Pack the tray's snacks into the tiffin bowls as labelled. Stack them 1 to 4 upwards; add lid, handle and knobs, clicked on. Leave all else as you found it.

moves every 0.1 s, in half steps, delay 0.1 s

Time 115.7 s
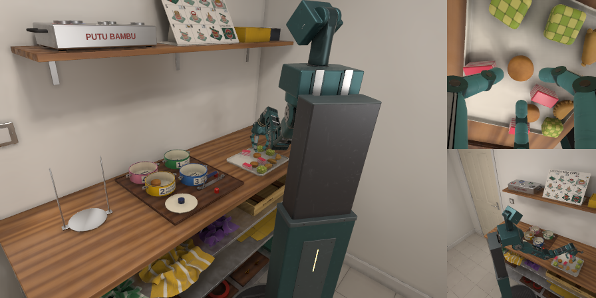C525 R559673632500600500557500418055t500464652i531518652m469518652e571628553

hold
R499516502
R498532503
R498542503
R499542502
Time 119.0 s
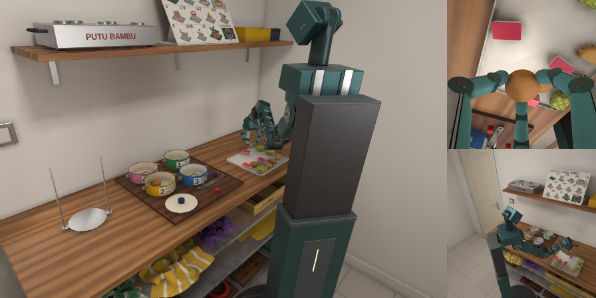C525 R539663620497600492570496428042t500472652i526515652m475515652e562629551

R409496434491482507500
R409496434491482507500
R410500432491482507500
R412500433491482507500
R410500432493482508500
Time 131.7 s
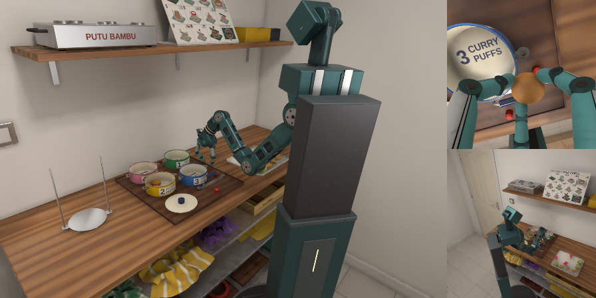C525 R481662563503599511600496504040t500481652i528516653m472516653e535643521

R406498446501492498500
R408500447501492498500
R409502445501490498500i496496498m504497499
R409506445501490498500i496496498m504497499
R408510447503492499500i496496498m504497499
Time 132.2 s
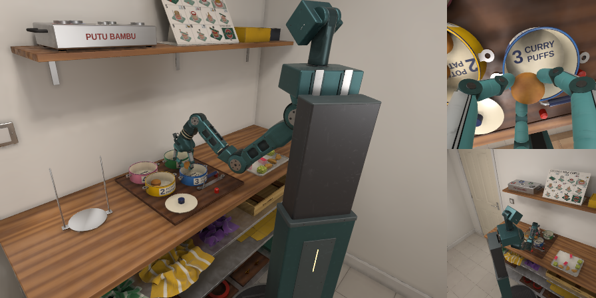C525 R456663548505599512599493513040t500481652i528516652m472516653e521636515

R408512447502492501500i497497499m504497499
R413512450500492500500i497497499m504497499
R431508459500492500500i497496499m504497499
R452504471500494500500i496496499m503497499
R476502486i496496499m503497499
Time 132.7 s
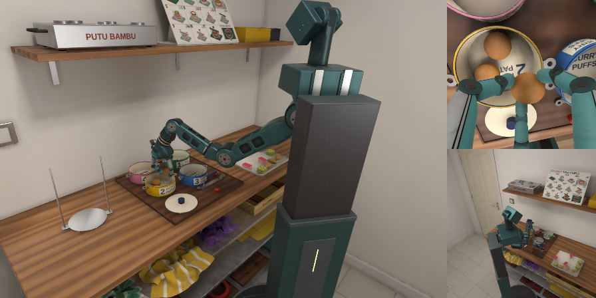C525 R435666536506599513598491519040t500481652i528516652m472516653e508627510

R492500498i496496499m503497499
Ri496496499m503497499
Ri497496499m503497499
Ri497496498m503497498
Ri497496498m503497498
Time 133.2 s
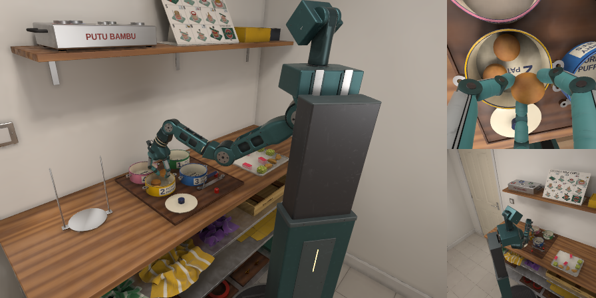C525 R434666536505599513598492519040t500481652i528516653m472516653e508626510

R502508501i497496499m503497499
R502522501i497496499m503497499
R502536504i497496499m503497499
R501540503i496496499m503497499
R500540500i496496499m503497499
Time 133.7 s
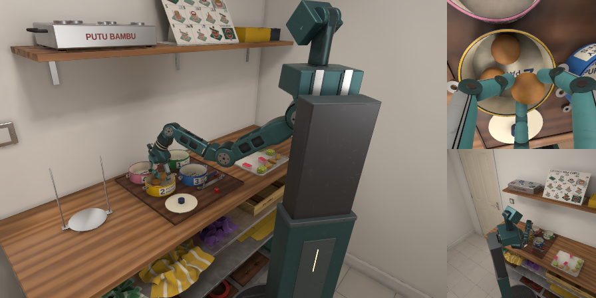C525 R435671536506599513598492519040t500481652i528516652m472516652e509627510

R500536500i497496499m503497499
R500526500t500501499i498498499m502498499
Rt500501500i500500499m501500500
Rt500499500i501501500m499501500
Rt500498500i502501500m498501500
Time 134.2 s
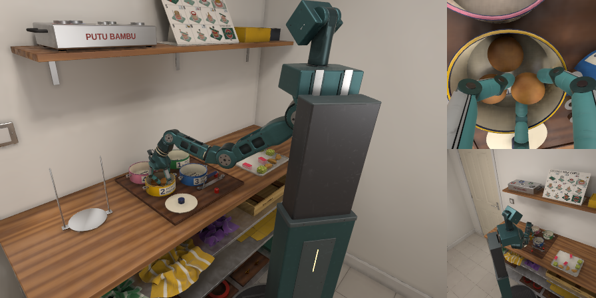C525 R434678536506599513598492519041t500481652i529517652m471517652e510629509

Rt500498500i502501500m498501500
hold
Rt500499500
Rm498501500
Ri502501500
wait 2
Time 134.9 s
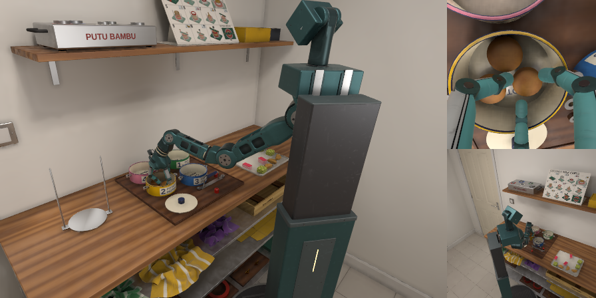C525 R434678536506599513598492519045t500478652i530518652m469518652e510629509

R500474500
R502446501
R502418501t500496500i499499500m501500500
R510408503500502500500t500493500i497498500m502499500
R539432524499508502500i496498500m503498500
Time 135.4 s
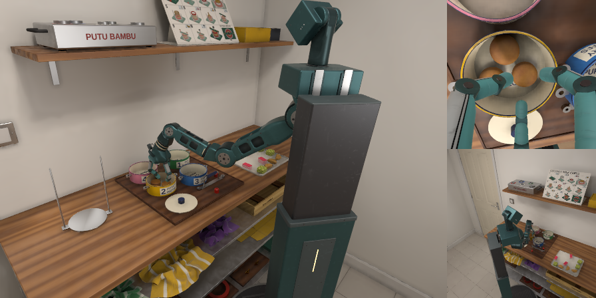C525 R435665536505599513598493519047t500476652i531518652m469518652e508626510

R572470543499514502500t500495500i499499500m502499500
R592498553497518501500t500498500i497498500m504498500
R594510557497518501500t500501500i499499500m501499500
R593516556499516502500t500504499i496498499m503498499
R592516553499516502500t500500499i500500501m501500500
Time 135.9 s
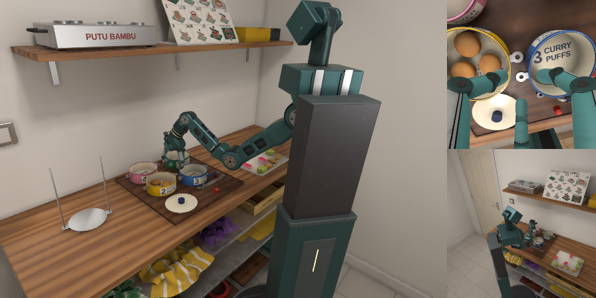C525 R455660548504599511600495506045t500471652i527516652m472516652e521637516

R594514554499516502500t500498500i499499500m501499500
R594510554497516501500i500500501
R593510556497516501500
R593510556499518502500t500499500
R594508554499518502500
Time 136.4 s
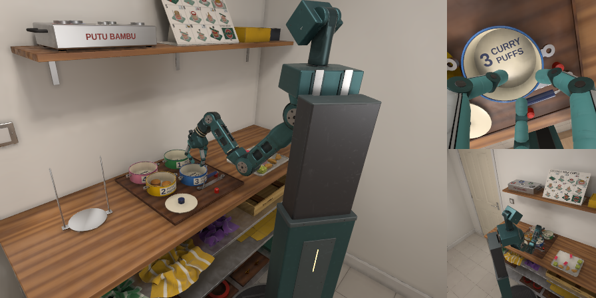C525 R478663561503600509600497492044t500470652i526515653m474515652e534643520

R594506554499518502500
R593506556497516501500
R594508554497516501500
R595508555500518500500
R594506554500518500500
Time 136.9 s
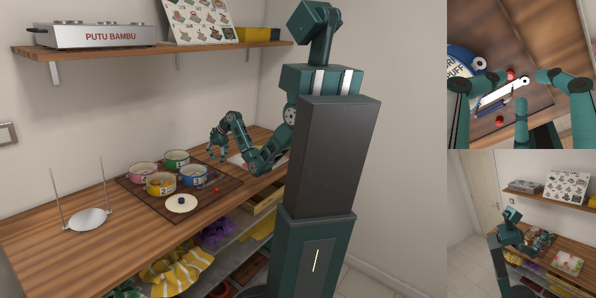C525 R505665577502600507597499475044t500470652i526515653m474515652e550647525

R594506554497516501500
R594508554497516501500
R593508556499516502500
R593508556499518502500t500499501i501501500m499500501
R593508556499518502500
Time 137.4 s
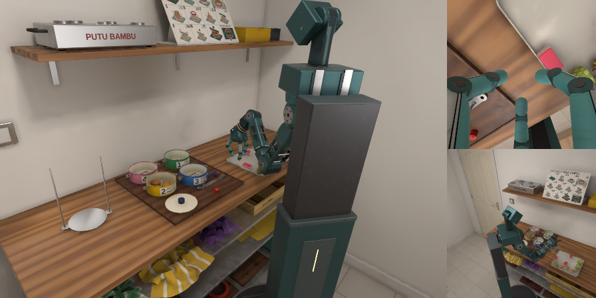C525 R528667591502600505592500462044t500470652i526515653m474515652e559647529

R594508554500516500500t500499500
R594510554498516499500
R592512553498516499500
R592512553499516502500
R593510556499516502500
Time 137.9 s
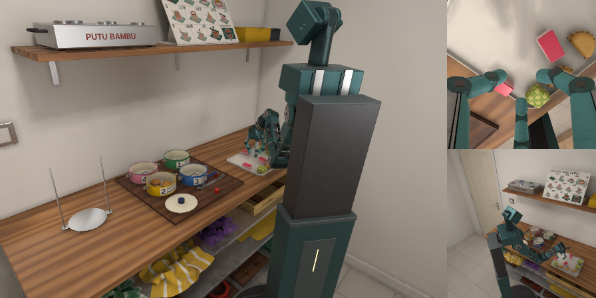C525 R556670607501600502584500446047t500468652i527516653m473516653e572642538

R593510556500516500500
R594510554498516499500
R592510553498516499500
R587510553500516500500
R572508543500514500500
